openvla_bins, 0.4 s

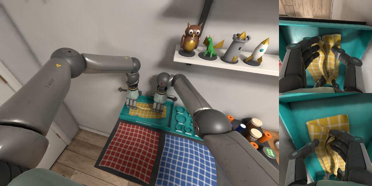R 127 97 792, 0 71 70, -31 67 -68, 30, tips 0 -25 144, 23 23 146, 0 23 147, -23 23 147. L -39 75 815, 0 72 70, 31 -66 68, 29, tips 0 24 145, 23 -23 146, 0 -23 147, -23 -23 147. Base. Camera 651, 0 -72 -69

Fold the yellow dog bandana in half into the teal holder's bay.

129 127 134 121 126 130 59 128 128 128 128 128 128 128 128 128 128 128 128 130 128 133 121 126 130 60 128 128 128 128 128 128 128 128 128 128 128 128 128 128 128
